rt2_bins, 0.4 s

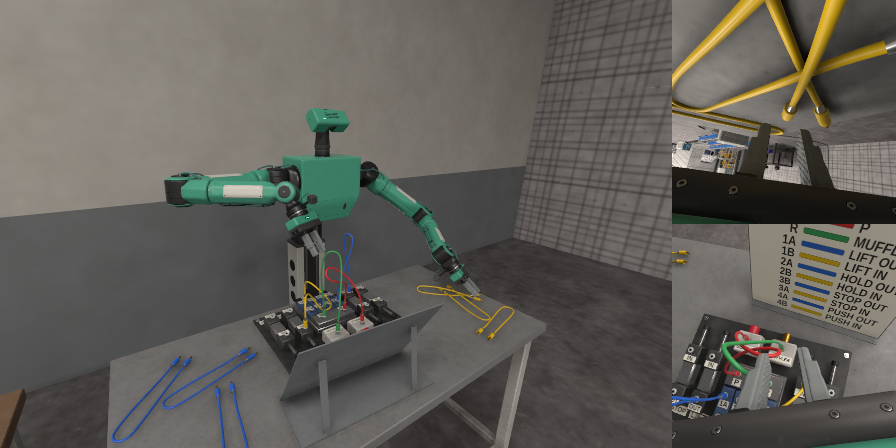R 545 -316 340, 53 23 -82, 41 -91 1, 28. L 672 401 41, 69 31 -66, -41 91 0, 28. Base. Camera 1347 -788 706, -79 53 -29, 56 83 1

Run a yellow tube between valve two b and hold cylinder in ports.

0 128 128 128 128 128 128 189 129 128 111 127 129 128 191 128 128 128
